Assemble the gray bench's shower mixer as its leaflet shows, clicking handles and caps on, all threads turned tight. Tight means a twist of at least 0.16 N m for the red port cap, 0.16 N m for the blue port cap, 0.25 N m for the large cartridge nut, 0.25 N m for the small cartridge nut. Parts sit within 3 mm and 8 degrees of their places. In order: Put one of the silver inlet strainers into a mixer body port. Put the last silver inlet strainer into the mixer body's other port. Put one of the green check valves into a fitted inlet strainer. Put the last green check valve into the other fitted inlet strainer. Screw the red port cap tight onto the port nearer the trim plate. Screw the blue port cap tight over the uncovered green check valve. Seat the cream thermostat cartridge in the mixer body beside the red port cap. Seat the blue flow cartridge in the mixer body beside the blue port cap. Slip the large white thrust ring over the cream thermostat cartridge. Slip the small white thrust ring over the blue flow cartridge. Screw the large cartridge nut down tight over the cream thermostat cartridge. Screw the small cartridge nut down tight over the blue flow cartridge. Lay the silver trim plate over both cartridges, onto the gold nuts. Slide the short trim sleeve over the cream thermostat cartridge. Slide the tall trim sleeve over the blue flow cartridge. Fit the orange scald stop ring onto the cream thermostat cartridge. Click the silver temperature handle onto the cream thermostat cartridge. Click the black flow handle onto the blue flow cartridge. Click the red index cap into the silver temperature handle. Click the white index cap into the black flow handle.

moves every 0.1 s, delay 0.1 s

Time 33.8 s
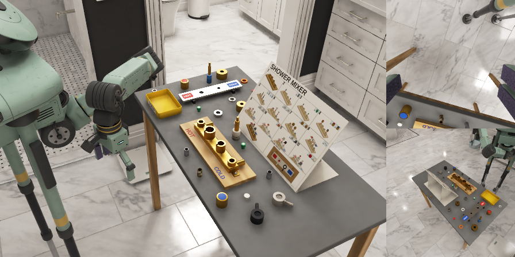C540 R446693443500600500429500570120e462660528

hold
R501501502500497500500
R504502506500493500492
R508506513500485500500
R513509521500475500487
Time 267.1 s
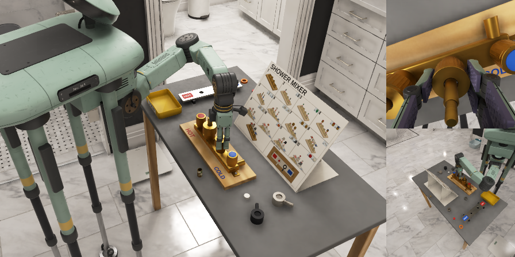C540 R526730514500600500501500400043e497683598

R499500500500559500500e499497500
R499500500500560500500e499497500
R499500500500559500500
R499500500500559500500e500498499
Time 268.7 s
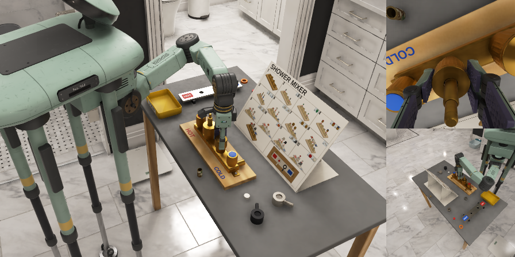C540 R526730513500600500503500600043e497683598

R500500500500518500500
R500500500500518500500
R500500500500518500500
R500500501500518500500e498496501
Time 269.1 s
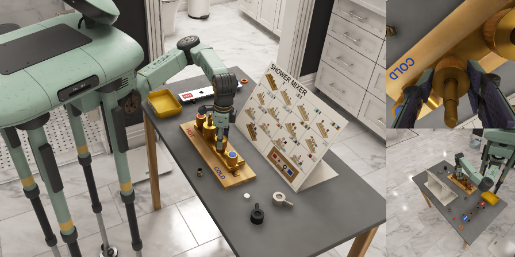C540 R526730513500600500529500596043e498685598

R500500501500518500500e495487502
R500500500500519500500
R500500500500519500500
R500500500500518500500
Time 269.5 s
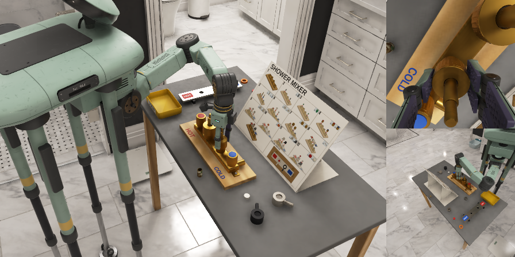C540 R526730513500600500550500586043e497682598

R500500500500519500500
R500500500500519500500
R500500500500516500500
R500500500500496500500
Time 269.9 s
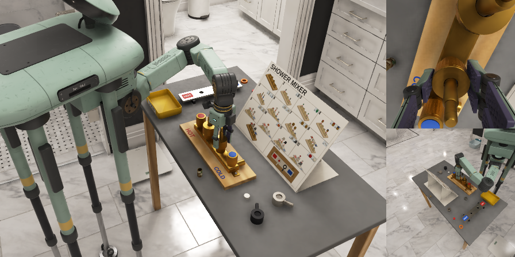C540 R526730513500600500572500569043e498685598

hold
hold
hold
hold
R500500500500503500500
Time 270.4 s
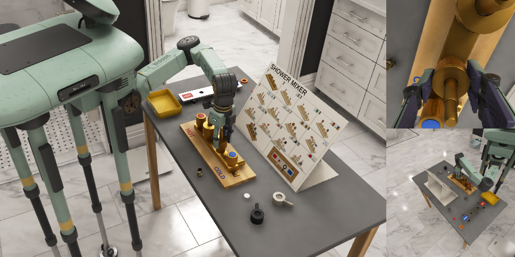C540 R526730513500600500569500573043e498685598

R500500500500507500500
R500500500500508500500
hold
hold
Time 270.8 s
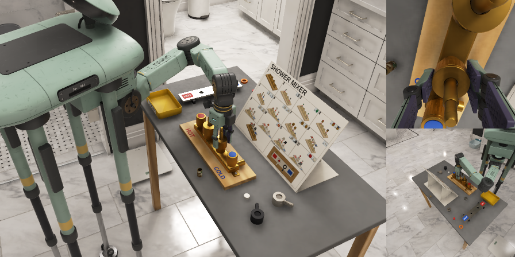C540 R526730513500600500573500569043e498685598

R500500500500502500511
hold
hold
hold
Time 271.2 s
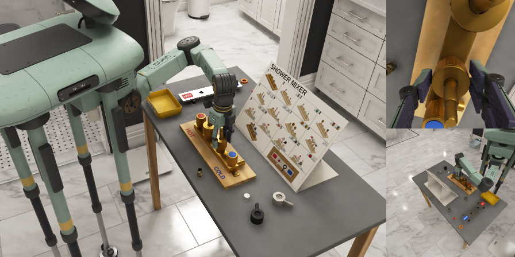C540 R526730513500600500574500568055e498685598

hold
hold
R500491500
R500480500
R500462500
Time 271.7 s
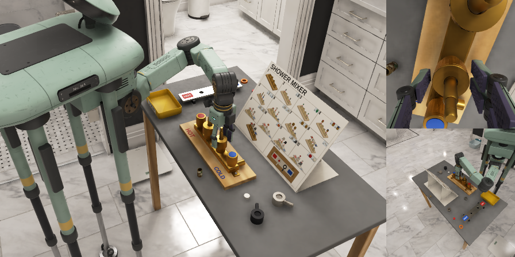C540 R526727513500600500574500567055e498683597

R500450501500499500500e491460496
R500446504500495500500e485453497
R499454509500489500503e483463500
R499472519500478500500
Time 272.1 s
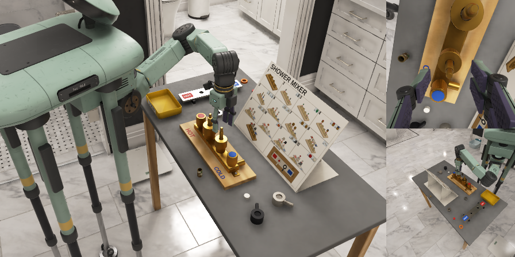C540 R525707515501600500569499572055e493668596

R499489528500467501504
R499503534500460501500
R498508536500457500500
R498511537500456500500
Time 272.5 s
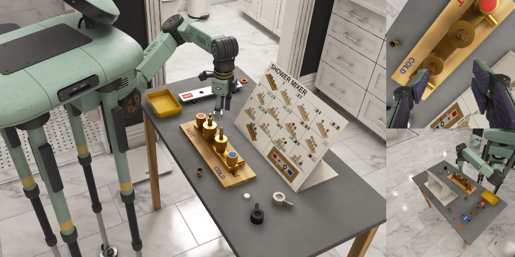C540 R525705528500600500523500597059e481664604

R498510537500456500504e461491517
R498510537500456500500e461490514
R498510538500455500500e465497514
R498510537500456500500e468501513
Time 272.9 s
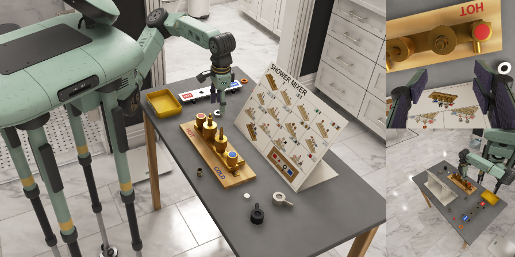C540 R524709543500600500462500592063e466662611

R499511538500455500503e470504512
R498510538500455500500e471502509
R498510537500456500500e473504508
R498510537500456500500e474502506
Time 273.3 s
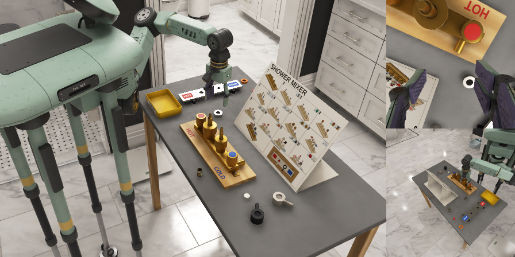C540 R523714558500600500415500552066e454663615

R498510537500455500504e476505506
R498510538500455500500e477502504
R498510538501456500503e479505504
R498510537501456500500e481502502
